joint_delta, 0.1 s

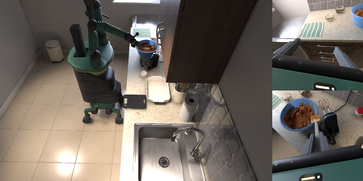R joints 23 -2 23 118 46 43 101, 498 -64 1192, 46 48 -75, 76 -65 4, 15. L joints 105 6 -20 127 59 83 19, 100 530 1170, 83 26 -49, 6 -93 -37, 110. Torso joints 676. Base. Camera 479 -1679 2264, -1 68 -73, 100 2 1

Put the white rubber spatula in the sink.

R541486442522527559408495 L500500500500500500500500 B500500500
